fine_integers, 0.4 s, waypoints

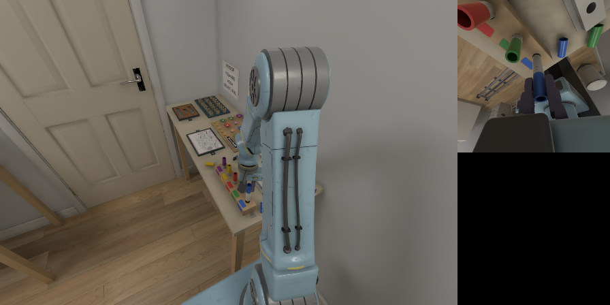R 384 -112 92, -13 7 -99, -50 -87 1, 17. Camera 15 147 664, 67 -34 -66, -45 -89 0
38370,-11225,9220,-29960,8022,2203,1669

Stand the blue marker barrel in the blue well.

38159,-11124,8549,-29958,8004,2255,1203
